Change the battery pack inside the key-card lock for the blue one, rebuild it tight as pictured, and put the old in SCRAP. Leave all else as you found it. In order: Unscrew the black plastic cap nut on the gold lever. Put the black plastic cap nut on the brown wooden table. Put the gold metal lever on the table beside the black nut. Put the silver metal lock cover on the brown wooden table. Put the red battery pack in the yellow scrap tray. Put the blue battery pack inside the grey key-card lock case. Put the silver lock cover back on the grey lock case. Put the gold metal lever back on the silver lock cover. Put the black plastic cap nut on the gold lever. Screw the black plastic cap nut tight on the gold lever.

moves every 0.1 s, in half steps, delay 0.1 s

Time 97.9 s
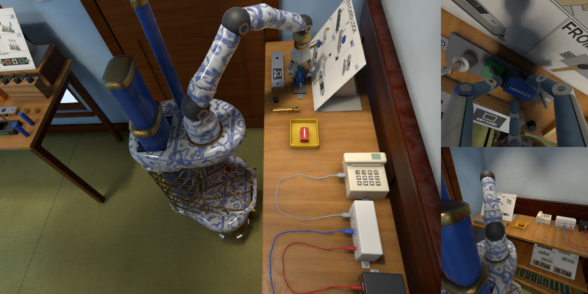C557 R553758508501600499496499400050t500467647i529517647m472517647e491659470

R479446512498456501500t500492500i507504500m493504500
R467466519501432502500t500487500i511506500m489506500
R457486526501412502500t500483500i515508500m485508500
R453496527499402503500t500482500i516509500m484509500
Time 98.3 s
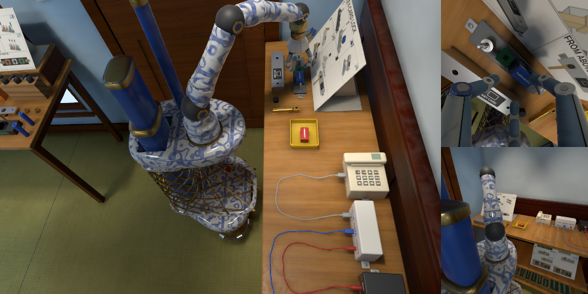C557 R548750511501600499531499405067t500458647i536521647m464521647e487655467

R451498528499398503500
R451500528501400502500t500493499
R453502527501404502500
R456506524501410502500
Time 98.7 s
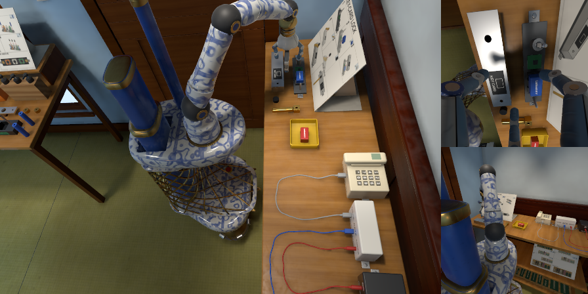C557 R538750517501600500587499451098t500442647i549528647m451528647e485653465

R469520518501434502500
R482532509500460500500
R491536504500482500500
R497530502500494500500
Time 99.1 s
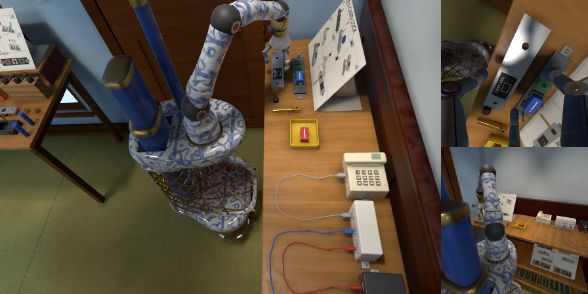C557 R532755520500600500600500492099t500442646i550528647m450528647e486654465

R498518501
R500508500
hold
hold
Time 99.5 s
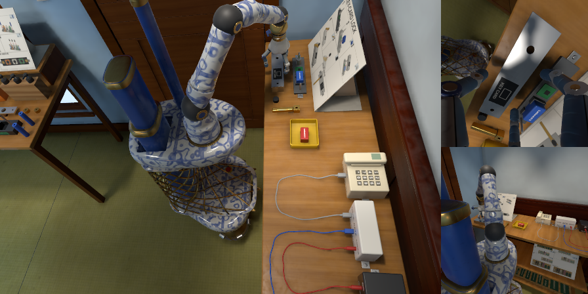C557 R531758520500600500600500493099t500442646i550528647m450528647e487654466

hold
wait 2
R500512500
R500526500
R500532500
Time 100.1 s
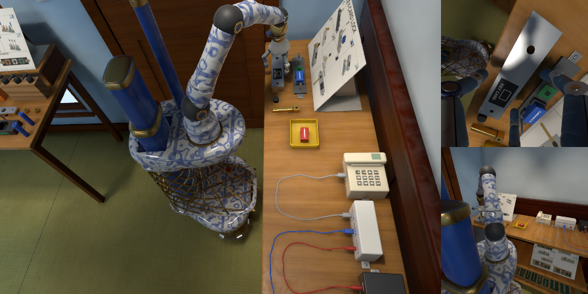C557 R532762520500600500600500493099t500442646i550528647m450528647e488655467

R499530498
R499524498
R500518500
R500510500
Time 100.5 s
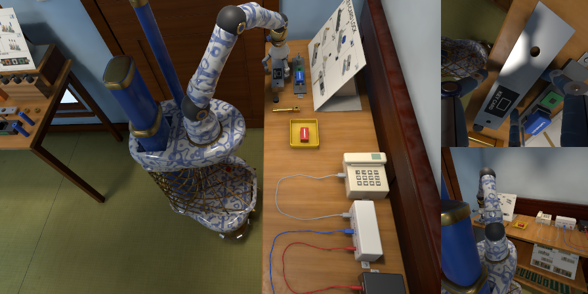C557 R531766520500600500600500493099t500442646i550528647m450528647e490657468

hold
hold
hold
Rt500507500i496498500m504498500
hold
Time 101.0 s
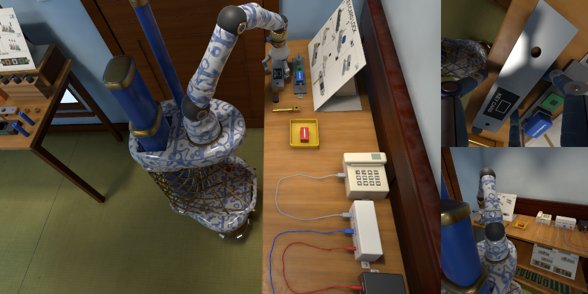C557 R531767520500600500600500493097t500443646i549528647m451528647e490657468

Ri496498500
Ri496498500m504498500
Rt500502500i496498500m504498500
Rt500504500i496497500m504498500
R500500500501500502500t500505500i496497500m499500500
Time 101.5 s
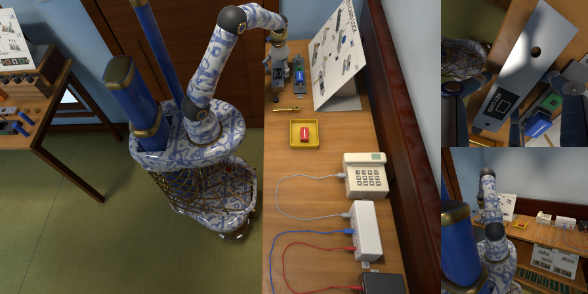C557 R532767520500600500600500493086t500449646i544526647m456526647e490657468

Rt500505500i496497500
Rt500505500i500499500
Rt500505501i501500500
Rt500501500i499499500m501499500
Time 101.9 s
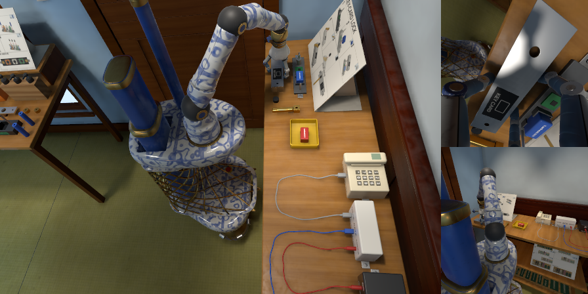C557 R531767520500600500600500493081t500455647i542525647m455526647e490657468

Rt500503499i493495499m506496499
R500500500t500504499i492494499m507496499
Rt500505499i492495499m507496499
Rt500507499i494495499
Rt500508499i496495499
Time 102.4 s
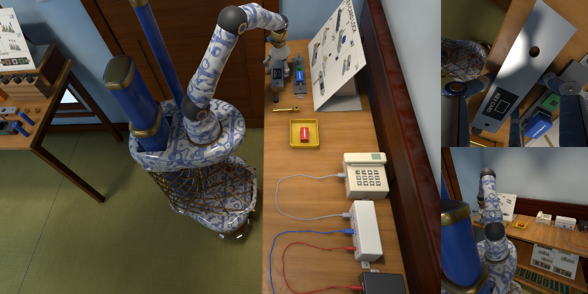C557 R531767520500600500600500493073t500456646i537524646m461524646e490657468

Rm502496500
Rt500507499i498494499
hold
R500488500
R500468500
R500446500
R502426499i498494500m500495500
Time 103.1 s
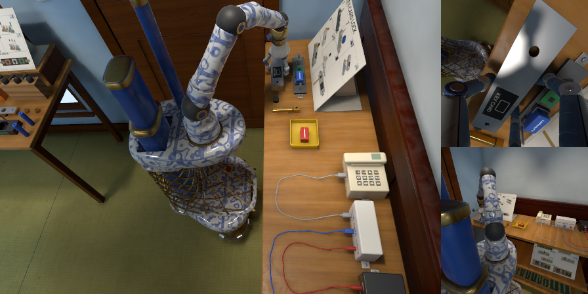C557 R531759520500600500600500493073t500456646i537523646m461524646e488655467

R509420496
R522422493
R545436489
R574458482
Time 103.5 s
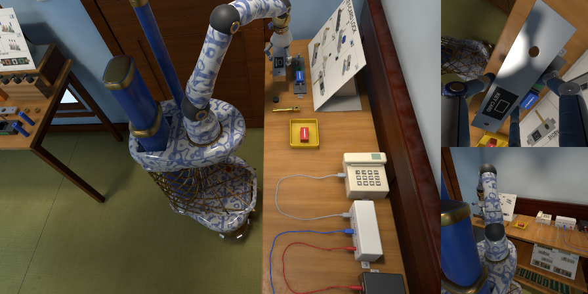C557 R538744518500600501600500493074t500455646i537523647m460523646e485652463

R589480475
R587496476
R569516481
R544540487e536528500
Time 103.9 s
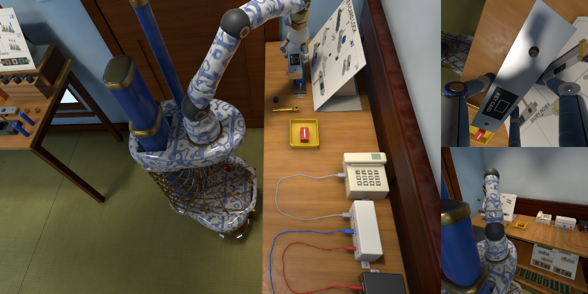C557 R555746514499600500600501493074t500455646i537523647m460523646e495659464

R523556494e527522501
R508562497e519518504
R500558500
R497546499
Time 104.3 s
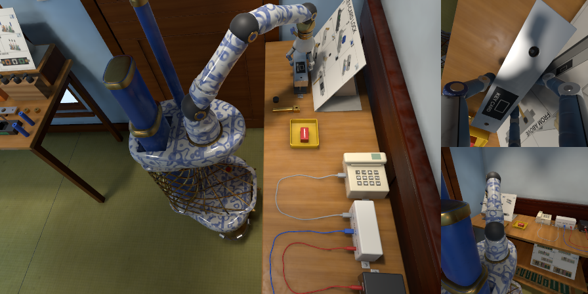C557 R557757514499600500600501493074t500455646i537523647m460523646e500663464

R500526500
R500510500
hold
hold
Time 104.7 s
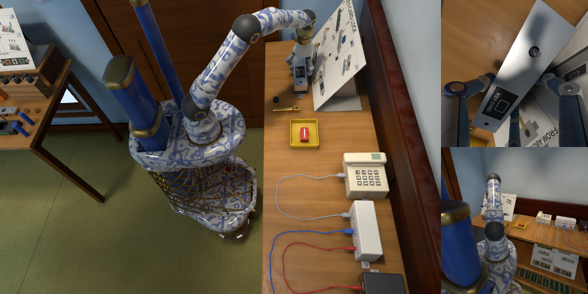C557 R557761514500600500600500493074t500455646i537523647m460523646e501665465

R499498498
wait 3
R500504500
R500512500
R499514498
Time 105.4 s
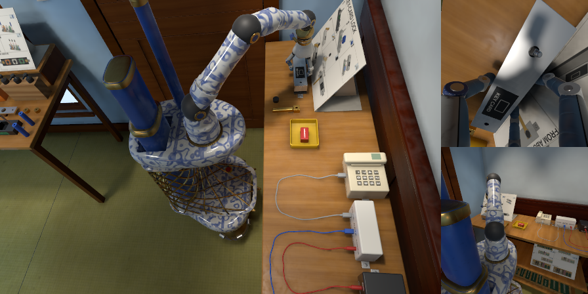C557 R556763514499600500600501493074t500455646i537523647m460523646e501665465

R499512498
R500506500
hold
hold
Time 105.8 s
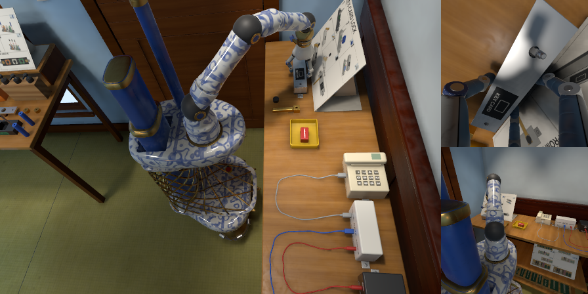C557 R557764514500600500600500493074t500455646i537523647m460523646e502666465

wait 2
R500500500t500506499i499496499m500497500
Rt500502500i500498500m500499500
Rt500499500i501500500m499500500
Rt500499500i501501500m499501500
Rt500498500i502501500m498501500
Rt500498500i503501500m497501500
Rt500494500i508503500m494503500
Rt500492500i510504500m492504500
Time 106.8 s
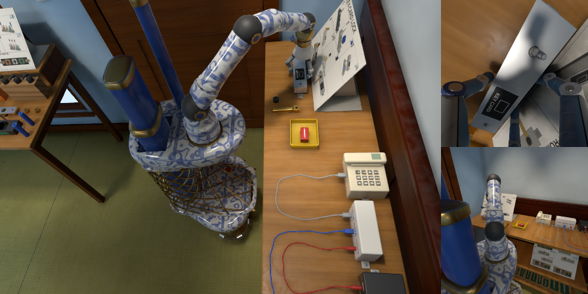C557 R557764514500600500600500493081t500451647i540525647m457525646e502666466

Rm494503500
Rm497501500
hold
hold
R499478498
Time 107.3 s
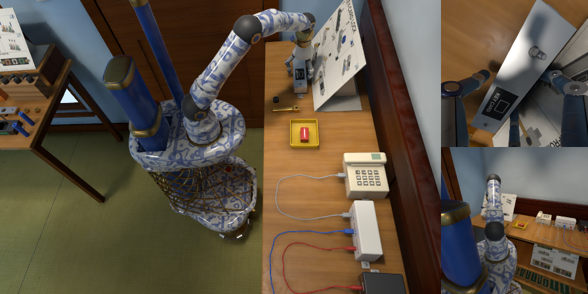C557 R557764514500600500600500493095t500445647i548528647m452528647e502666466

R499454498
R499434496499494498500
R498428489499482498500t500503500i498498500m503499500
R492442474500456500500t500509500i493495500m508496500
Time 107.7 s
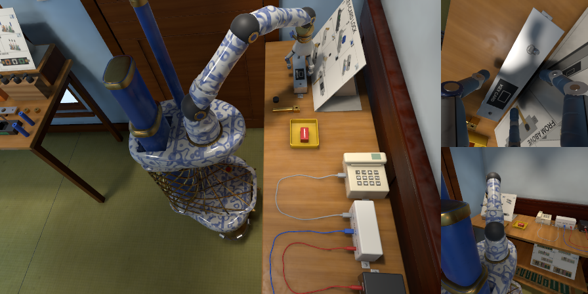C557 R556754513500600500600500496095t500445647i548528647m452527647e498661463

R487464458500428500500t500512500i490494500m511494500
R486484447499408498500t500512500i490494500m511494500
R485494441496396498500t500511500i490494500m510494500
R483498439496392498500t500512500i490494500m510494500
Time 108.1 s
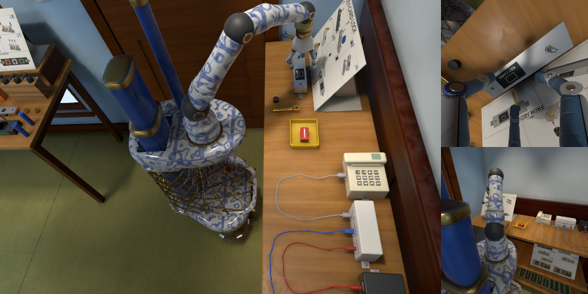C557 R554747504502600501587498549071t500458647i538522647m463522647e494655453

R482500440497392499500t500501500i498499500m502499500
R483498439497392499500t500505499i493496499m507496499
R482498437494390499500t500503500i496498500m503498500
R482500437494390499500t500503499i497498499m503498499
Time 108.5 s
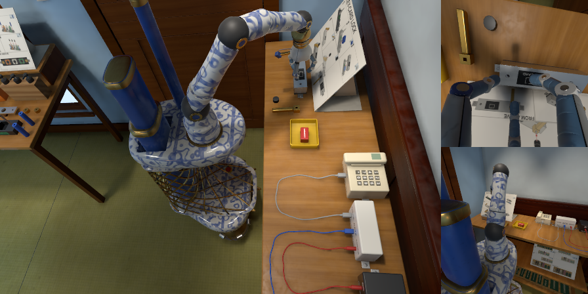C557 R550747489503600500515499599052t500466646i530517646m471517646e490651443

R482500437494392499500t500505499i494497499m506497499e483488449
R483500439494392499500t500501500i499500500m501500500e481490450
R483498439494390499500t500503500i495498499m504498499
R482500440494390499500t500499501i501501501m498501501
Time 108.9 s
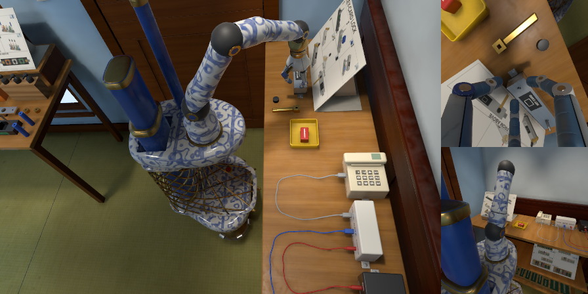C557 R547747478505600500448502586046t500469646i527516646m474515646e485648433

R483502439494394499500
R485514445493404500500
R488530453493418500500
R492544469497444499500
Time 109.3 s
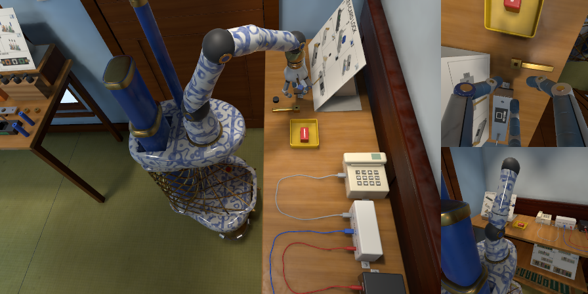C557 R543750464505600500403505522048t500468647i527516647m472516647e481647425

R496552483498468501500
R498548494
R499540498499496498500
R497522499
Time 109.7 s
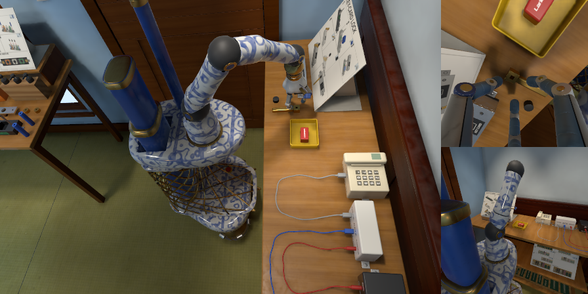C557 R543760462505600500400505507048t500468647i528516647m472516647e487650422

hold
hold
hold
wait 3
R503512501499500503500
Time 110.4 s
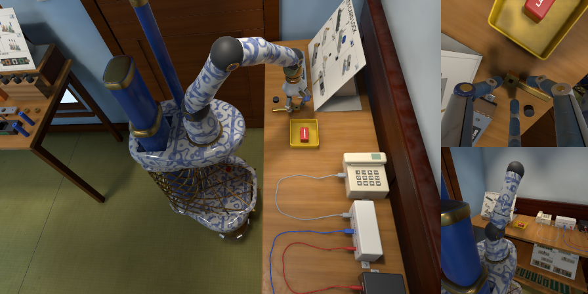C557 R542761462506600500400506507048t500468647i528516647m472516647e487650423

R503526501501500504500
R503534501501498504500
R500530500
R500524500500500500500
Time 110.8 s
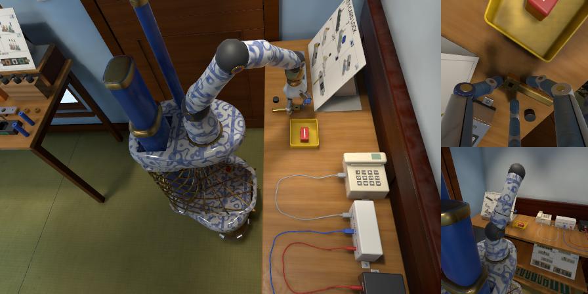C557 R543767462503600500400503506048t500468647i528516647m472516647e492654422

R498518501
R498510501
R500504500
hold
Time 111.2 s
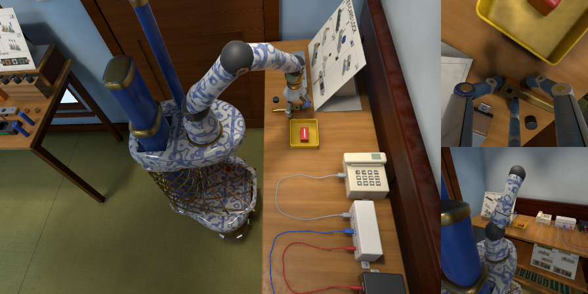C557 R543770462503600500400503506048t500468647i528516647m472516647e493655422

hold
Rt500503500i498498500m502499500
Rt500505500i496497500m504497500
Rt500505500i496497500
Rt500505500i495497500m504497500
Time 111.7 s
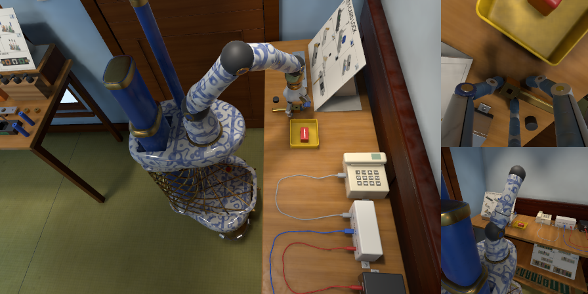C557 R543770462503600500400503506042t500471647i525515647m474515647e493655422

Rt500499500i495497500m504498500
Ri495497500m504498500
Ri495497500m504498500
Ri495497500m504498500
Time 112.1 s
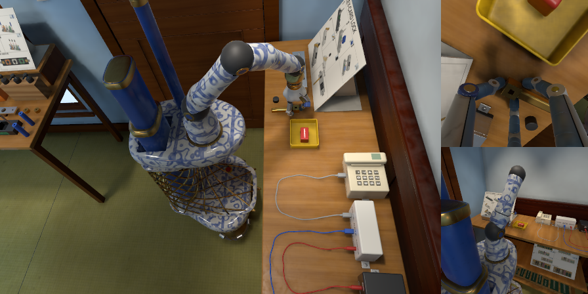C557 R543770462503600500400503506034t500472647i520511647m479512647e493655422

Ri495497500m504498500
Ri500500499m505498500
Rt500504499i495498498m504498498
Rt500511496i487493493m512493493
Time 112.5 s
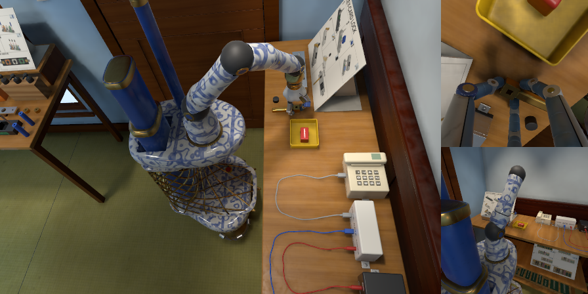C557 R543770462503600500400503506030t500471647i517510646m483510647e493655422

Rt500518492i479488487m520488487
Rt500519492i479487486m521488487
Ri480487487m519488488
Rt500517493
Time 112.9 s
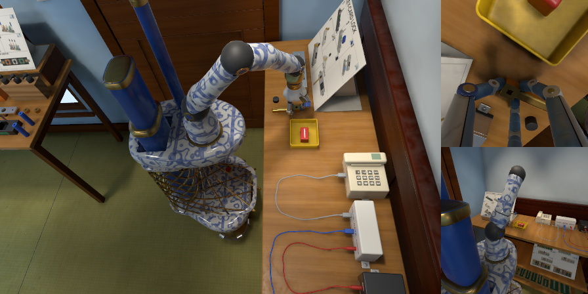C557 R543770462503600500400503506025t500473646i514509645m485510645e494655422

Ri481487488
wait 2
R500478500
R500458500
R500438500
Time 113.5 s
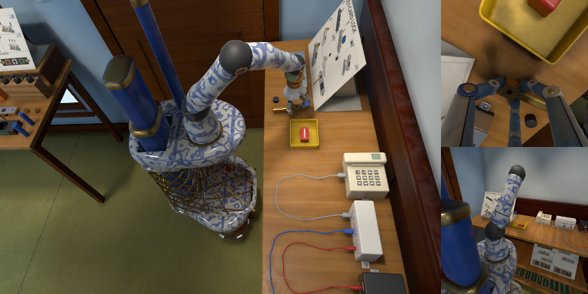C557 R543766462503600500400504507025t500473646i514509645m485510645e491653422

R501426502t500519492i480485486m520487487
R502422511t500521491i478484484m522486485
R502428525
R507444550m521486486
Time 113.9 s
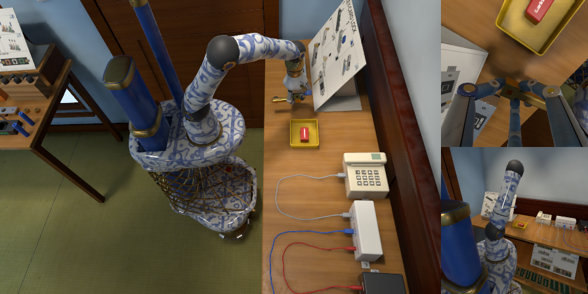C557 R543750465504600500400504506025t500474646i514509645m485510645e483648424

R512460576
R515480595499500503500
R517494604
R516500607501500502500
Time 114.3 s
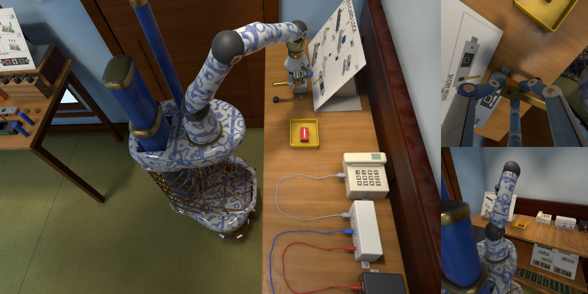C557 R546745486502600499400502506025t500473646i514509645m485510645e491652431

R514500608
R516500607501502502500
R516500607
R516500607503500501500
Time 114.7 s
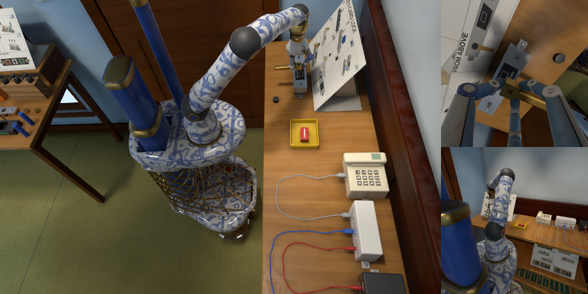C557 R550745509501600499400501507025t500473646i514509645m485510645e502660444

R514500604
R513500592
R513500578500500500500
R509498557i479483484
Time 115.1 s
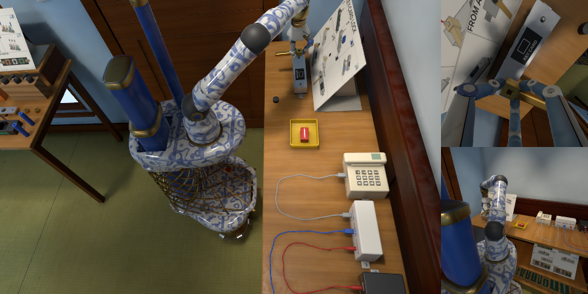C557 R552745526500600499400500507025t500473646i514509645m485510645e508670459

R507498539
R503498519
Rm520485487
hold
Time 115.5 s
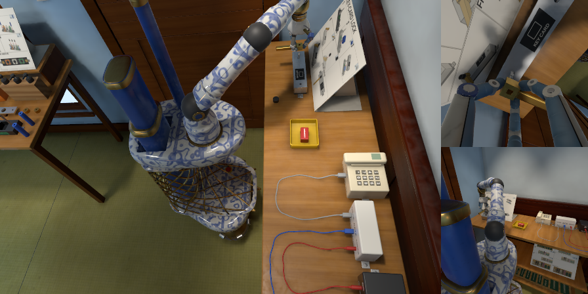C557 R553745531500600499400500507025t500473646i514509645m485510645e509673464

hold
hold
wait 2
R499514498499504503500
R501528497499506503500
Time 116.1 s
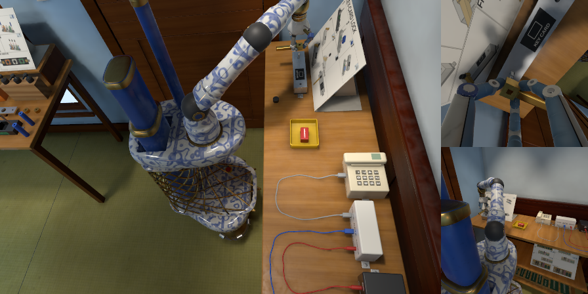C557 R553746531500600500400500508025t500473646i514508645m485510645e509673464

R501534497499504503500
R499532498
R500528500
R500522500
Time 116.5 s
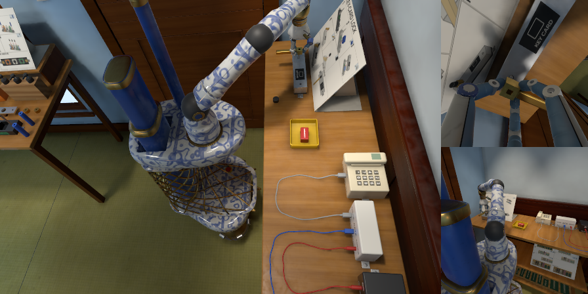C557 R553753531499600499400499510025t500473646i514508645m485510645e511675464

R500518500t500522490m519485487
R499518498
R500518500
R500516500
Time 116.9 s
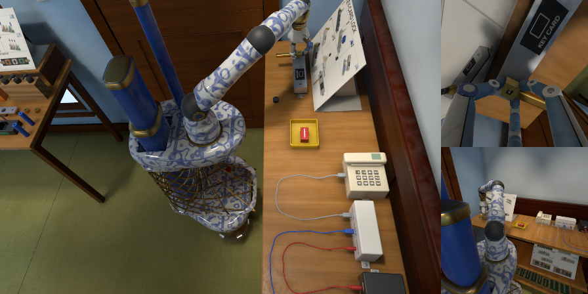C557 R553758531499600499400499510025t500473646i514508645m485509645e512677464

hold
hold
hold
R500502500t500517493i483487489m514488491
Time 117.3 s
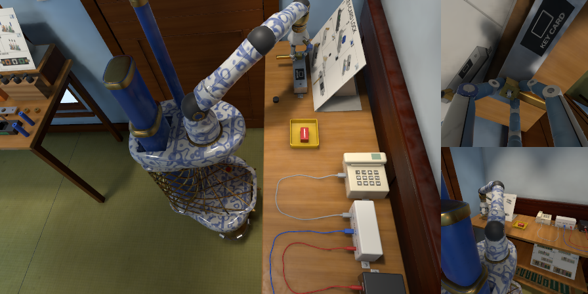C557 R553759531499600499400499510025t500473646i514509645m485509645e512677464

Rt500506498i494495497m505496498
Rt500499500i501500500m499500500
Rt500499500i501501500m499501500
Rt500498500i501501500m499501500
Rt500498500i501501500m498501500
Rt500495500i506503500m494503500
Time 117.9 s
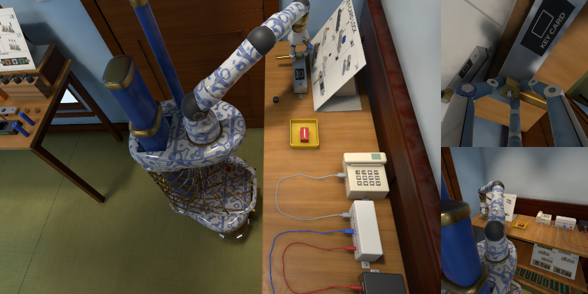C557 R553759531499600499400499510030t500471646i516510646m483511646e512677464

Rt500494500i510505500m491504500
Rt500493501
Rt500494501i506503501m495502501
Rt500499501
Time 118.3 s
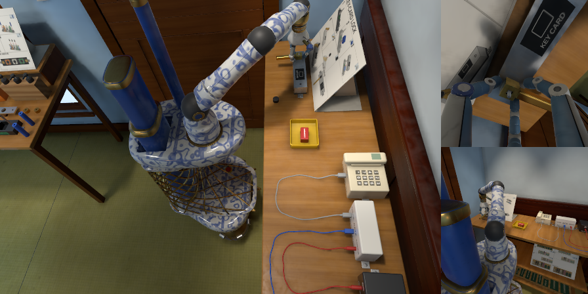C557 R553759531499600499400499510045t500466646i525514646m475514646e512677464

Rt500504501
Rt500505500
Rt500502500i498499500m501499500
Rt500508497i490494497m510494497
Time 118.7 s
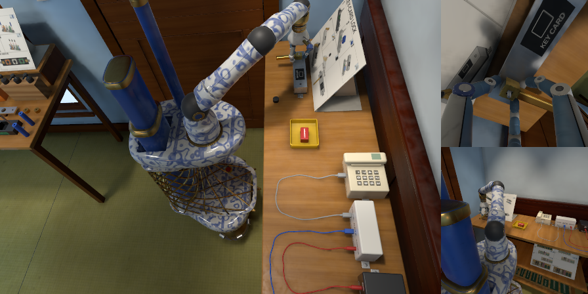C557 R553759531499600499400499510046t500466647i526515646m475515646e512677464

R499496498t500513495i483490493m516490493
R499478498t500511496i488493495m512493495
R496456498t500502501i509505503m491505503
R496444493t500497502i513507504m488507504
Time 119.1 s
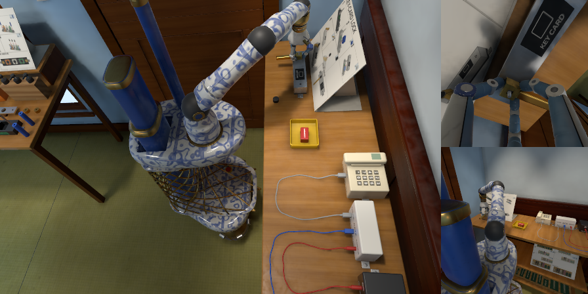C557 R553755531499600499400499510030t500472645i517510644m482511644e511676464

R489446481500496500500i514507504m487507504
R476466456500490500500i505503501m495502501
R462484432500484500500i500500499m500499500e478450431
R451496412500480500500i498499499
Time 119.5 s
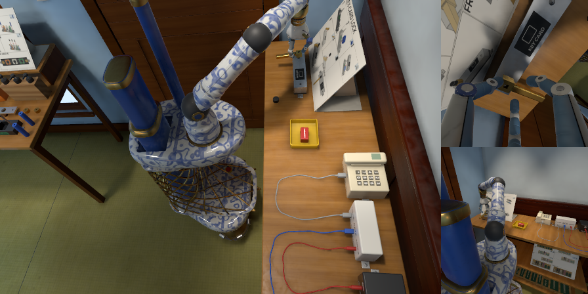C557 R548747522500600500400500503047t500469647i528516647m472516647e507667455

R446498401500478500500t500501500
R443498396501478502500
R443498396501478502500m501500500
R443500396498478501500
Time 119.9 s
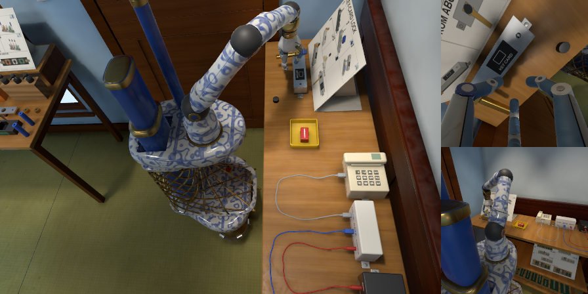C557 R537747501500600501401501487045t500470647i527515646m473515647e495654437

R445504400498478501500
R449516409499480503500
R459534424499484503500
R471550449498488501500
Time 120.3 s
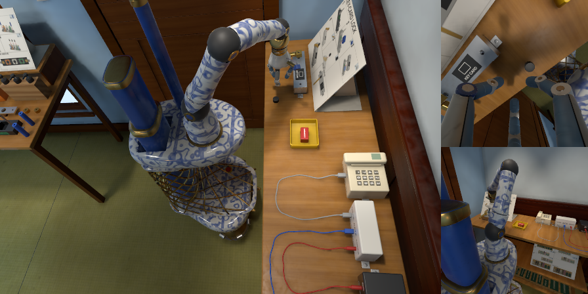C557 R526751482500600501404501474044t500470647i527515646m474515647e481647428

R484558472
R493552490
R498540497
R500522500500500500500
